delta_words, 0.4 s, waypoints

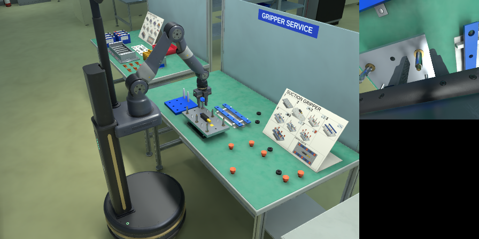R 97 1050 1807, 0 100 0, 88 0 47, 42. Base. Camera 1140, -3 54 84, 100 5 0

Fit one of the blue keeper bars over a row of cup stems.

R right 14 up 46 near 4 tipaway 0 B500500500
